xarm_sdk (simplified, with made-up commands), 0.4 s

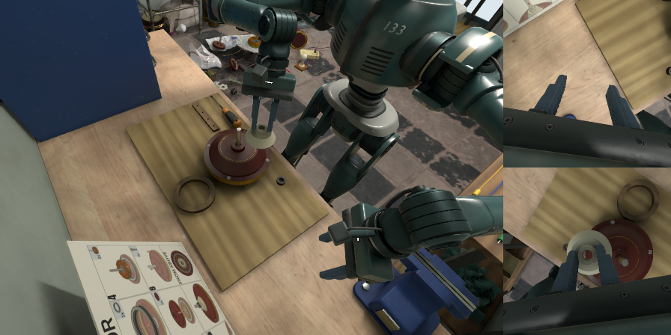R 450 30 215, 27 29 -92, 73 -69 0, 27. L 523 340 186, 25 -23 -94, -67 -74 0, 58. Base. Camera 750 355 667, -38 -43 -82, -82 57 8
right.set_servo_cartesian([450.5, 29.8, 215.4, -179.8, -23.1, 46.6])
right.set_gripper_position(207)
left.set_servo_cartesian([522.7, 340.0, 186.0, 179.8, -19.5, -42.3])
left.set_gripper_position(448)
base.move(0.0, 0.0, 0.0)

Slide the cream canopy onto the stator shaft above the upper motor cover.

right.set_servo_cartesian([469.1, -31.7, 198.7, -179.9, -22.7, 45.4])
right.set_gripper_position(185)
base.move(0.1, -0.1, 0.0)
